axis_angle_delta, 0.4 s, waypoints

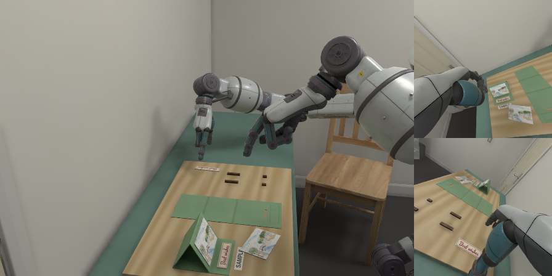R 863 -290 107, 0 -1 -100, 30 96 0, 85, tips 21 -14 152, 22 129 153, 8 55 93. L 714 246 335, 0 0 -100, -100 0 0, 0, tips 45 -96 117, 40 -136 150, 7 -50 81. Camera 938 1025 719, -6 -92 -40, -100 7 -1

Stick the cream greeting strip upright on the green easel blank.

right position: 0.0 0.0 -4.4; gripper: 6.1; thumb: 0.0 1.5 0.1; index: 0.0 -2.1 0.2; middle: 0.0 -0.1 0.0
left thumb: -0.1 0.1 0.0; index: 0.0 -0.1 0.0; middle: 0.0 0.0 0.0
